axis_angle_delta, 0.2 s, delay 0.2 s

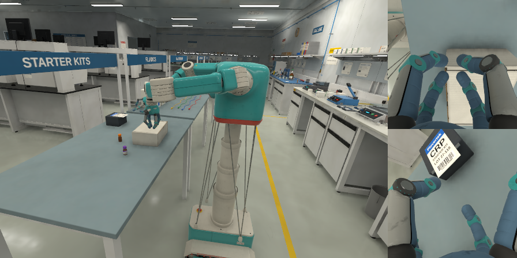R 693 -214 148, 81 -6 -58, -58 6 -81, 42, tips 0 -28 123, 95 0 110, 0 27 123, -93 0 112. L 465 147 152, 0 0 -100, 71 71 1, 19, tips 0 17 123, 17 0 123, 0 -16 123, -17 0 123. Base. Camera 120 1132 538, 10 -93 -36, -99 -13 4

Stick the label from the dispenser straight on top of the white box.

right position: -0.1 0.0 0.0; rotation: 0.61 0.31 -0.73 0.1; gripper: 4.2; thumb: 0.0 0.0 0.0; index: 0.2 0.0 -0.2; middle: 0.0 0.0 0.0; ring: -0.3 0.0 -0.3
left position: 0.0 0.0 0.0; gripper: 1.9; thumb: 0.0 0.0 -0.1; index: 0.0 0.0 0.0; middle: 0.0 0.0 0.0; ring: 0.0 0.0 0.0
base: 3.8 0.0 0.0
